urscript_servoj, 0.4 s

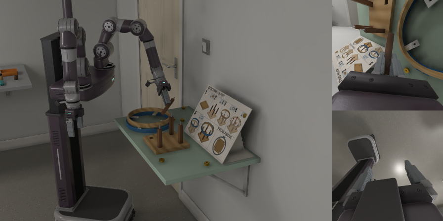R joints 75 1 53 120 2 7 -78, 117 -398 151, 0 0 -100, 0 -100 0, 94. L joints 3 21 60 85 107 39 -73, 475 76 145, 42 -58 -70, -36 60 -71, 19. Torso joints 790. Base. Camera 942 -2072 972, -20 91 -37, 98 21 -1
servoj([1.3127, 0.0114, 0.9179, 2.0937, 0.0433, 0.1199, -1.3569]) # right
rq_move(0) # right
servoj([0.0523, 0.3586, 1.0423, 1.4766, 1.8753, 0.6814, -1.2760]) # left
rq_move(203) # left
set_torso([0.790])
set_base([0.000, 0.000, 0.0000])

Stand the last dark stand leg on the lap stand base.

servoj([1.3135, 0.0110, 0.9184, 2.0931, 0.0475, 0.1206, -1.3619]) # right
servoj([-0.0891, 0.2305, 1.1957, 1.4349, 2.0354, 0.6622, -1.5990]) # left
rq_move(255) # left
